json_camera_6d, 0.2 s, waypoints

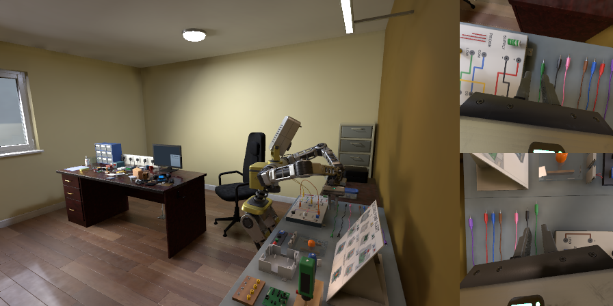R 576 309 1311, -14 95 -26, -96 -6 28, 22. L 740 272 1635, 17 82 55, 85 16 -50, 22. Base. Camera 671, -2 -99 -17
{"right": {"position": [0.576, 0.309, 1.311], "rotation": [-0.253, -0.291, -0.923, -0.957, -0.064, 0.283], "gripper": 0.022}, "left": {"position": [0.740, 0.272, 1.635], "rotation": [0.497, -0.553, 0.669, 0.850, 0.156, -0.503], "gripper": 0.022}, "base": [0.000, 0.000, 0.000]}

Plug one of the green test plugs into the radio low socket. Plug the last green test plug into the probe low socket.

{"right": {"position": [0.571, 0.374, 1.292], "rotation": [-0.382, -0.465, -0.798, -0.885, -0.064, 0.461], "gripper": 0.022}, "left": {"position": [0.751, 0.316, 1.630], "rotation": [0.400, -0.638, 0.658, 0.879, 0.065, -0.472], "gripper": 0.022}, "base": [0.000, 0.000, 0.000]}
